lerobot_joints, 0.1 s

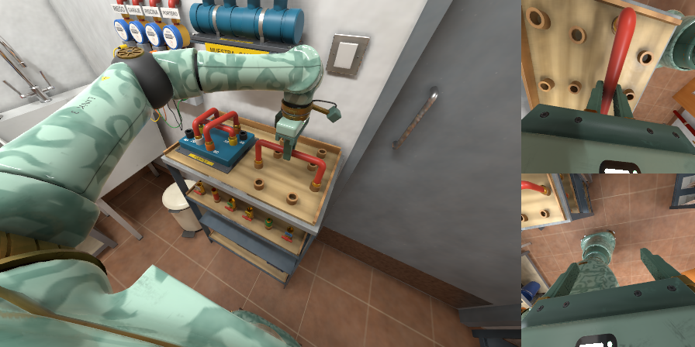R joints 147 49 -90 117 -94 134 -155, 320 -200 352, 0 0 -100, 0 -100 0, 110. L joints 107 26 -95 87 131 -107 1, 534 115 116, 0 0 -100, -100 8 0, 19. Torso joints 292. Camera 157 33 446, 61 28 -74, 42 -91 0
{"right_j1.pos": 147.4, "right_j2.pos": 48.6, "right_j3.pos": -90.2, "right_j4.pos": 116.9, "right_j5.pos": -93.9, "right_j6.pos": 134.4, "right_j7.pos": -154.9, "right_grip.pos": 100, "left_j1.pos": 107.1, "left_j2.pos": 26.1, "left_j3.pos": -95.3, "left_j4.pos": 87.5, "left_j5.pos": 131.3, "left_j6.pos": -107.2, "left_j7.pos": 0.8, "left_grip.pos": 17, "t1.pos": 292.1}

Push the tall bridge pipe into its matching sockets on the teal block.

{"right_j1.pos": 147.4, "right_j2.pos": 48.6, "right_j3.pos": -90.2, "right_j4.pos": 117.0, "right_j5.pos": -93.8, "right_j6.pos": 134.4, "right_j7.pos": -154.9, "right_grip.pos": 100, "left_j1.pos": 108.7, "left_j2.pos": 26.0, "left_j3.pos": -95.2, "left_j4.pos": 87.3, "left_j5.pos": 133.3, "left_j6.pos": -108.5, "left_j7.pos": 1.3, "left_grip.pos": 0, "t1.pos": 292.2}
